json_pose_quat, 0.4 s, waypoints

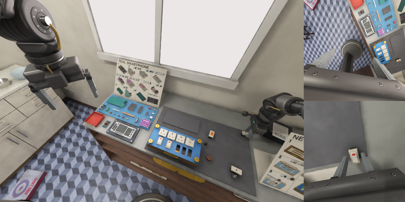R 542 -573 850, 0 0 -100, 94 -34 0, 39. L 380 259 1267, 0 0 -100, 48 -88 0, 110. Base. Camera 130 4 1536, 69 4 -72, 6 -100 0
{"right": {"position": [0.542, -0.573, 0.850], "rotation": [0.001, -0.819, -0.574, 0.001], "gripper": 0.039}, "left": {"position": [0.380, 0.259, 1.267], "rotation": [0.000, 0.969, 0.247, -0.001], "gripper": 0.110}, "base": [0.000, 0.000, 0.000]}

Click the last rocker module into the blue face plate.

{"right": {"position": [0.543, -0.573, 0.841], "rotation": [0.000, -0.819, -0.573, 0.001]}}
